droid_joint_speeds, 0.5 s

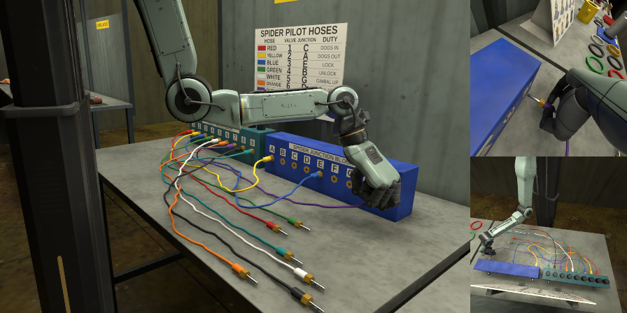R joints 12 7 87 -17 -74 59, 581 -139 53, 5 25 -97, 40 -89 -21, 3, tips 23 40 129, 24 70 131, 8 54 76, -14 52 68. Torso joints 813. Base. Camera 69 -822 415, 24 93 -29, 97 -25 0

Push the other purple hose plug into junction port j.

[-0.03, 0.05, -0.07, -0.01, 0.01, 0.03, 1.00, 0.000, 0.000, 0.000, 0.000, 0.000, 0.000, 0.000, 0.000, 0.000, 0.000, 0.000, 0.000, 0.000, 0.000, 0.000, 0.000]
